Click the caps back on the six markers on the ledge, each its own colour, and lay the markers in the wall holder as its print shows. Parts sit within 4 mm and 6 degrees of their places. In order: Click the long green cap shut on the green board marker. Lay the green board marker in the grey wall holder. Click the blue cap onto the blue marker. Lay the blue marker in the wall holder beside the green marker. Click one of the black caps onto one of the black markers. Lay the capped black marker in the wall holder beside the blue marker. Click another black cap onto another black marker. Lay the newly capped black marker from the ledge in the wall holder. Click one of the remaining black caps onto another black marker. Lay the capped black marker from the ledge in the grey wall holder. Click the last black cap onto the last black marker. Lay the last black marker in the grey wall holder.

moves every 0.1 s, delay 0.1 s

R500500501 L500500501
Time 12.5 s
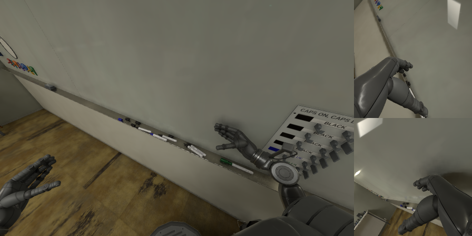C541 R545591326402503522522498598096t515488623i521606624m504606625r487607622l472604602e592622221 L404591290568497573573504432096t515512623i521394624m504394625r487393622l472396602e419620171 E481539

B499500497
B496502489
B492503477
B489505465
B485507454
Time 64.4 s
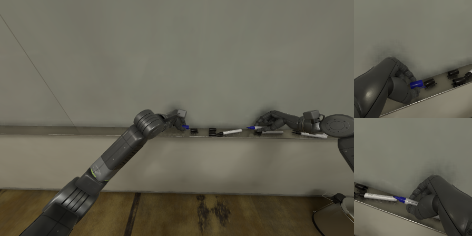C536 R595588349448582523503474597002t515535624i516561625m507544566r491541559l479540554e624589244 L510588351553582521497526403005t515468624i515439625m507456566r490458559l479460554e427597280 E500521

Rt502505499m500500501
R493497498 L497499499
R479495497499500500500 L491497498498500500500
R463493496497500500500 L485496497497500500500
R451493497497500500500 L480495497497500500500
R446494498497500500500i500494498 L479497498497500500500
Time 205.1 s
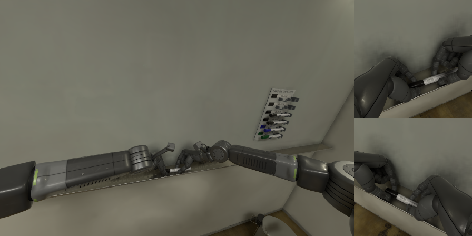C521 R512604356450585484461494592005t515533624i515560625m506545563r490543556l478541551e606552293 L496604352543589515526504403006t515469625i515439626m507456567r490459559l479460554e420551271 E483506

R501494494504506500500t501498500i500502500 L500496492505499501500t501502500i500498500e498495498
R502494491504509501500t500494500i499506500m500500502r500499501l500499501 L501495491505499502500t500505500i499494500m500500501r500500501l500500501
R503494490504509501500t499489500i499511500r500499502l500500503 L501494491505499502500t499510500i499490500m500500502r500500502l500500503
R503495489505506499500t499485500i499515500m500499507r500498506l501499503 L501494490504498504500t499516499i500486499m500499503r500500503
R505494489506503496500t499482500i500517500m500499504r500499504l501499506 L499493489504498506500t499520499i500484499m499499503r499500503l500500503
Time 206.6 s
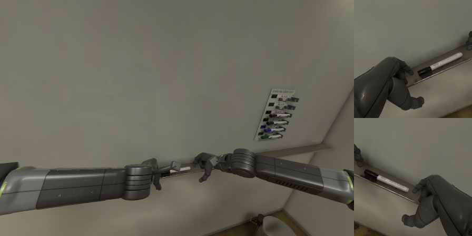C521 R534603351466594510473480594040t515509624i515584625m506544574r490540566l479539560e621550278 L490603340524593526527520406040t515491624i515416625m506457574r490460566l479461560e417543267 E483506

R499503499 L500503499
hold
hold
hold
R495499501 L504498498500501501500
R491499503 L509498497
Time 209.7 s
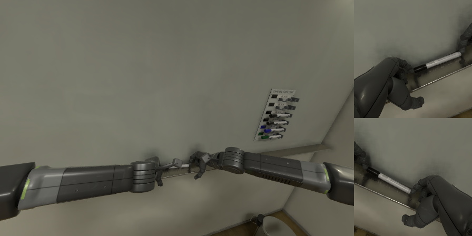C521 R530605358466594510474480594037t515509624i520579626m506544574r490540566l479539560e615549284 L490605346523594527527520406042t515491624i520412626m506457574r490460566l479461560e420546269 E483506

R501499499500500500500i498503500 Li498502500
R500498499i496504500 Li496502500
Ri496503499 Li495501500
Ri496502499
Ri498501500
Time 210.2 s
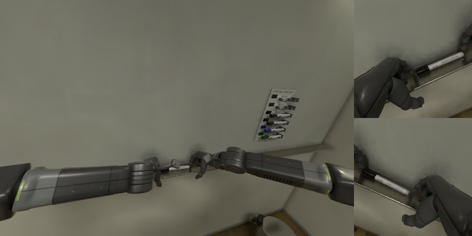C521 R531605358466594510473480594039t515509624i517583626m506544574r490540566l479539560e616549283 L490605346523594526526520406040t515491624i517415626m506457574r490460566l479461560e419547269 E483506

hold
hold
R500493499t500503500i500497500 L498491498t500497500i500502500e501493499
R500486499t500509500i500492500 L495484497501500499500t500492500i500508500
R500481499t500512500i500489500 L486479494505501497500t500488500i500511500
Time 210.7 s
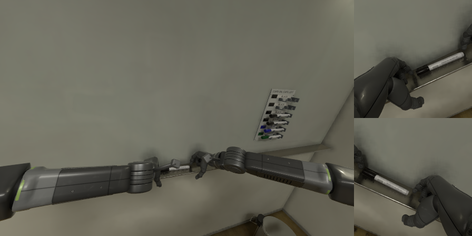C521 R531605358466594510473480594039t515510624i515584626m506544574r490540566l479539560e616549283 L490605346523594526526520406040t515491624i515416626m506457574r490460566l479461560e419546269 E483506

R498483499t500511500i500488500 L476481491508503494500t500489500i500512500
R487488499502501498500t500509500i500487500e490490507 L463483490510503491500t500490500i500512500e455507475
R473493498504503495500t500509500i500494500 L457486491511503491500t500492500i500506500e452512470
R461496498505503494500t500501500i500496500 L459492493511503491500t500498500i500505500e457517470
R456498498504503494500t500503499i500494498r500500499l500500499 L467496495511504492500t500497500
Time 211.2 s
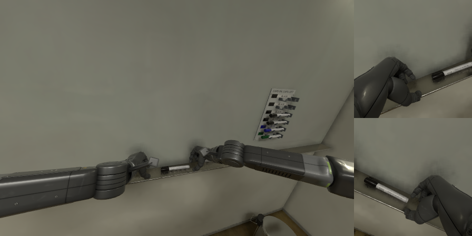C521 R527598358469594513474479594016t515525624i515567626m506544574r490540566l479539560e612544285 L476595343533586538526530408016t515475624i515432626m506457574r490460566l479461560e402546259 E483506

R461501498504504494500t500501500i500497500l501500500 L481499497507503494500i500506499
R469503498504504494500t500501500i500498500 Lt500499500i500501500
R483506498503502496500t500505499i501496499m500500499r500500499l500500499 Lt500499500
R494508499t500501500i500501500m500500501r500500501l499500500
R500509499t500502500i500498500r501500500l500501500
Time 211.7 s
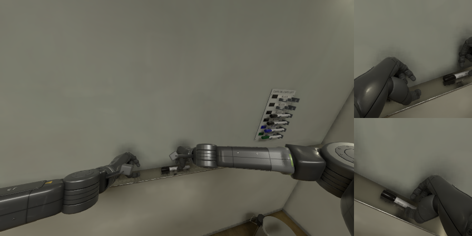C521 R510600358480596520477475594011t515528624i515563625m506544574r490540566l479539559e598541295 L469594342542579544525537411013t515473624i515434626m506457574r490460566l479461560e393552251 E483506

R500507499499500500500t500504499i500495499m500500499r500500499l501500499
R500505498493500498500t500509498i501490497m500500497r500500497l501501497
R501504497486500496500t500499501i500503501m499500500r500500501l500500501e488488503
R501503496483500496500i499507502m500500502e486485503
R501503496483500496500i499508502m500500502r500500502l500500502e486490504
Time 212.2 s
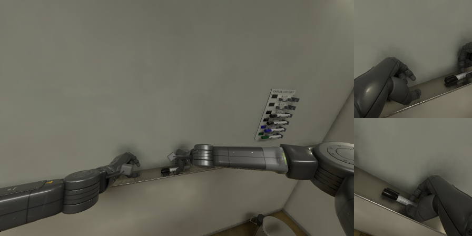C521 R510604357482598511477484596002t515534623i516558624m506544572r490540564l479540558e595541297 L468594342542579544525537411012t515473624i516434626m506457574r490460566l479461560e392552251 E483506

R500501497489500497500i499503500
hold
R500499498499500500500
Ri500499500
hold
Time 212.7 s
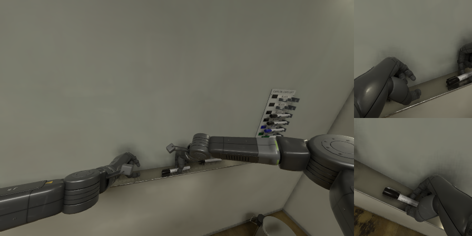C521 R511605356486599495476501597009t515530624i515565625m506544574r490540566l479540560e592538297 L468595342542579544525537410012t515473624i516434626m506457574r490460566l479461560e392552251 E483506

Rt499498500
R500499499
hold
Rt499498500
R501500499
Rt499498500
hold
Ri500501500
hold
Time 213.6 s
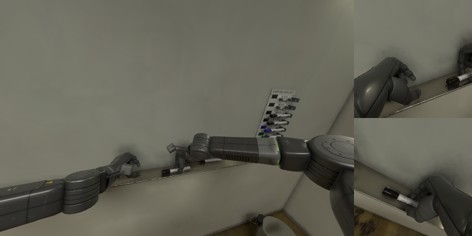C521 R511605356486599495477501597009t515530624i515564625m506544574r490540566l479540560e592538297 L468594342542579544525537410012t515473624i516434626m506457574r490460566l479461560e392552251 E483506

Rt500503500i501495500
hold
Rt500504500
Rt500503501i500494500
Rt500499500i500498499
Rt501504499i501494498m500500499r500500499l500500499
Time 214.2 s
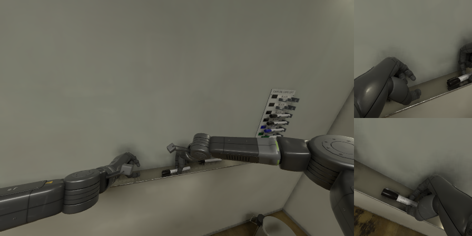C521 R511605356486599496477501597004t515532625i516560626m506544574r490540566l479540560e592538297 L468595342542579544525537410012t515473624i516434626m506457574r490460566l479461560e392552251 E483506

Rt501509497i501491497m500500497r500500497l500500497
Rt501512496i501490496
R499498499m500500497r500500497l501500497
R500495499t501512497i502489497m500500497r500500497l501501498
R500490498t501511497i502489497m500500497r500500497l501501498
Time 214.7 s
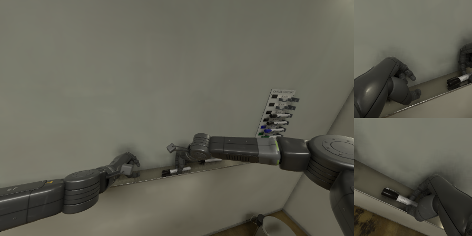C521 R511605356486599495477501597003t515533624i516558625m506544571r490540563l479540556e592538297 L468595342542579544525537410012t515473624i516434626m506457574r490460566l479461560e392552251 E483506

R500484498m500500497r500500497l500500498
R500483497504499501500
R501484496511498503500t501507498i501492497m500500497r500500497l500500498
R502487495517498504500t500504499i500495499m500500497r500501498
R502488495519498505500l500501499
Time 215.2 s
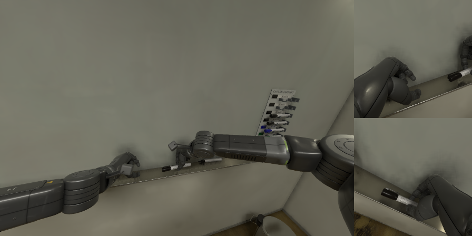C521 R511598355483598504475492596003t515533624i516558625m507544567r490540559l479540553e595537296 L469594342542579544525537410012t515473624i516434626m506457574r490460566l479461560e392552251 E483506

R501490495515498504500m500500499r499502500e513505494
R500494497508498503500i501495498m500500501r499501501l500500501e505501497
Re500501500
hold
hold
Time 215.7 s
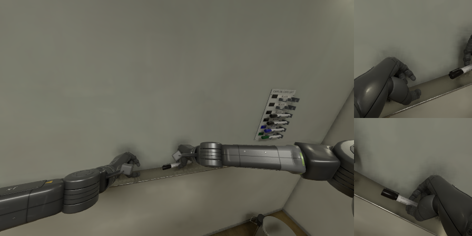C521 R512595355478595521473474593004t515532624i516559626m507544566r490541559l478541553e601538293 L468594342542579544525537411012t515473624i516434626m506457574r490460566l479461560e392552251 E483506

B500499500
B500492500
B500479500
B499464500
B499452500
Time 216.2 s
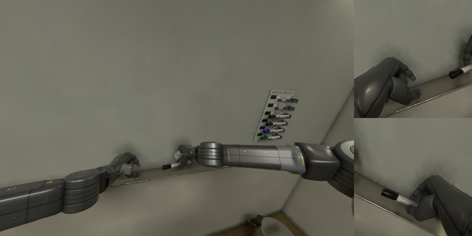C521 R512595355479596521473474593004t515532624i516559625m507544566r490541559l478541554e601539293 L469594342542579545525537411012t515473624i516434626m506457574r490460566l479461560e393552251 E483506

B499443500
B499440500
L498499499 B499440500
B499446500
B499454500
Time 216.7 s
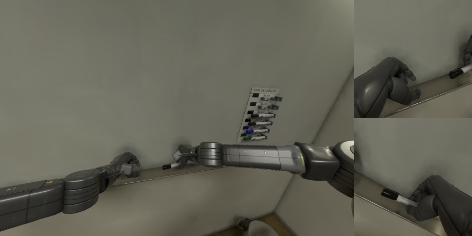C521 R511595355478595520473474593004t515532624i516559625m507544566r490541559l478541554e597539292 L468594342542579544525537410012t515473624i516434626m506457574r490460566l479461560e389552250 E483506

B499468500
B500483500
hold
hold
hold
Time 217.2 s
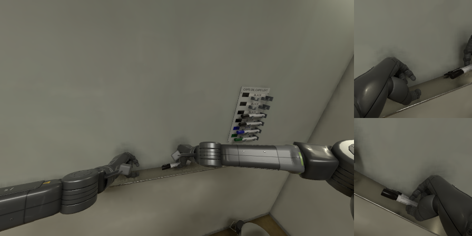C521 R511595355478595520473474593004t515532624i516559625m507544566r490541559l478541554e600538293 L467594342542579544525537411012t515473624i516434626m506457574r490460566l479461560e391552251 E483506

R503499499500501500500
hold
R501499499
hold
hold
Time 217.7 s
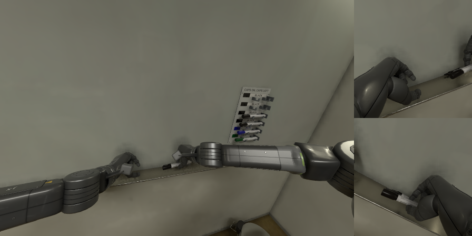C521 R512595355478595521474474593004t515532624i516559625m507544566r490541559l478541554e601539293 L468594342542579544525537410012t515473624i516434626m506457574r490460566l479461560e392552251 E483506

hold
hold
hold
Re503514503 Le501501501
Re504527505
Re506534505
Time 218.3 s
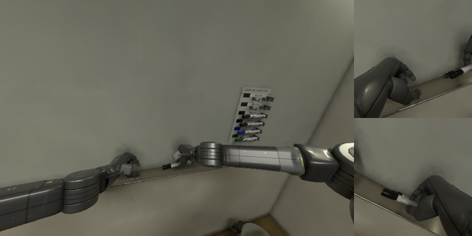C521 R512595355478595521474474593004t515532624i516559625m507544566r490541559l478541554e601540293 L468594342542579544525537410012t515473624i516434626m506457574r490460566l479461560e392552251 E483506

Re504532504
Re502532504
Re501531503
Re499531503
Re498531502
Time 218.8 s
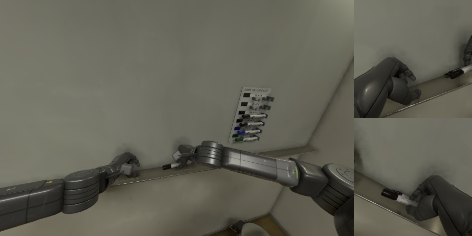C521 R512595355479596521474474593004t515532624i516559625m507544566r490541559l478541554e604556295 L468594342542579544525537410012t515473624i516434626m506457574r490460566l479461560e392552251 E483506

Re496532502
Re495532501
Re493532501
Re491532501
Re489533500
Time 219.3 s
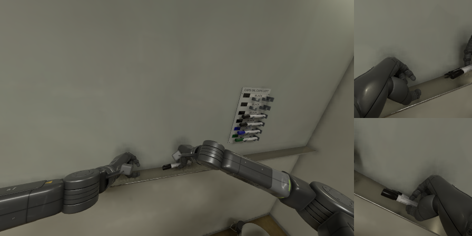C521 R512595355479595521474474593004t515532624i516559625m507544566r490541559l478541554e602572295 L468594342542579544525537410012t515473624i516434626m506457574r490460566l479461560e392552251 E483506

Re487534499
Re484535498
Re481536498
Re479535497
Re476535496
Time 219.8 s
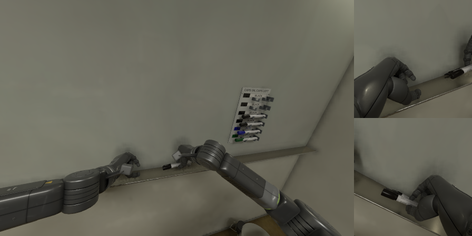C521 R512595355478595521474474593004t515532624i516559625m507544566r490541559l478541554e595589295 L468594342542579544525537410012t515473624i516434626m506457574r490460566l479461560e392552251 E483506

Re473534495
Re469533494
Rt500507498e466532493
R500499499t501508497i501493498e473523495
Rt501509497i501492498m500500499r500501499l500500499e486511497
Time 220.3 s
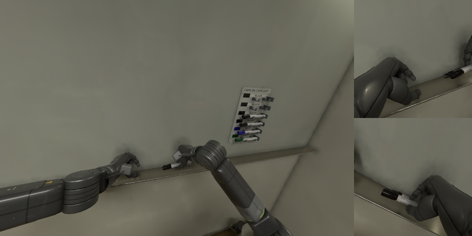C521 R512595355478595521474474593004t515533624i516559625m507544566r490541559l478541554e581606292 L468594342542579544525537410012t515473624i516434626m506457574r490460566l479461560e392552251 E483506

Rt500505499i500495499m500500498r500501498
Rm500500499r500501499
Ri501495498m500500501r500500501l501500500
R500499499l501500501
R506498500501500501500
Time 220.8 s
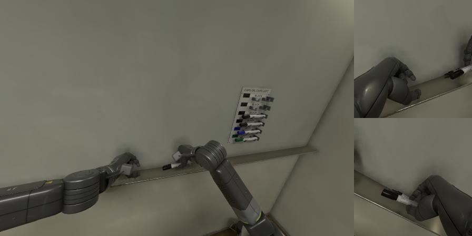C521 R512595355479595521474474593004t515533624i516559626m507544566r490542558l478541553e578609291 L468594342542579544525537411012t515473624i516434626m506457574r490460566l479461560e392552251 E483506

R519495502505500502500
R533491504509501503500
R544486504510501504500
R549482504510501504500
R550477504510501503500
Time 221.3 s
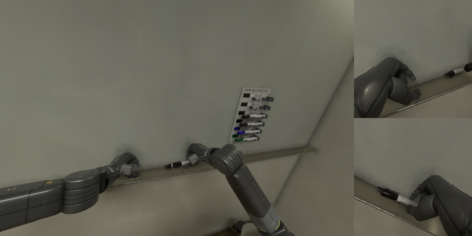C521 R525591357475591532476463590004t515533624i516559625m507544567r490542559l479541554e588610286 L468594342542579544525537410012t515473624i516434626m506457574r490460566l479461560e392552251 E483506

R548474503511501503500
R546471502511501504500
R544470501510501504500
R543467501510501504500
R542466501510501503500
